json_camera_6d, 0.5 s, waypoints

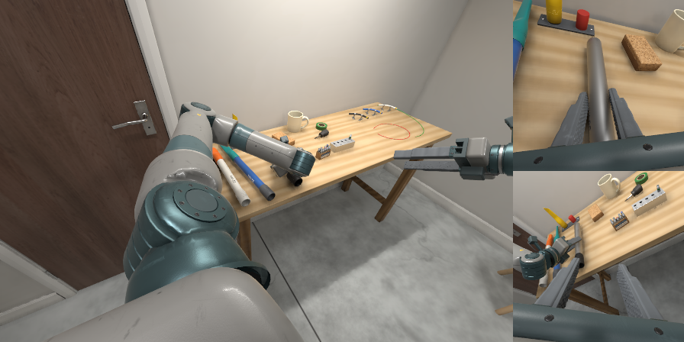R 425 -31 587, -54 -4 84, 77 39 51, 62. L 95 -42 888, -17 -7 98, 82 -57 10, 35. Camera 1395, 0 -76 -65
{"right": {"position": [0.425, -0.031, 0.587], "rotation": [0.341, -0.922, 0.183, 0.767, 0.386, 0.513], "gripper": 0.062}, "left": {"position": [0.095, -0.042, 0.888], "rotation": [-0.549, -0.821, -0.156, 0.818, -0.566, 0.099], "gripper": 0.035}}

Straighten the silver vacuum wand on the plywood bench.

{"right": {"position": [0.425, -0.031, 0.586], "rotation": [0.341, -0.922, 0.183, 0.767, 0.385, 0.513], "gripper": 0.062}, "left": {"position": [0.099, -0.045, 0.889], "rotation": [-0.422, -0.897, -0.133, 0.865, -0.442, 0.237], "gripper": 0.028}}
